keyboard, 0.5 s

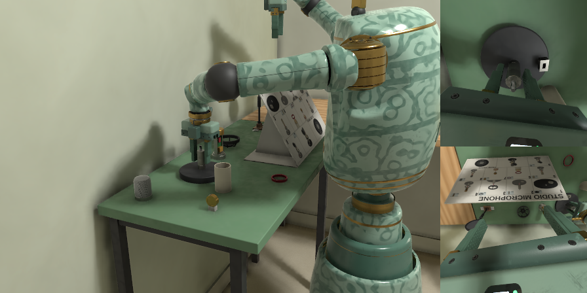R 194 118 1507, 0 100 0, -26 0 -96, 110. L -76 472 1249, -2 100 0, 87 2 -49, 37. Base. Camera 528, -1 33 94, 100 3 0

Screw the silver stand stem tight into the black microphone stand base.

L> s1 x22
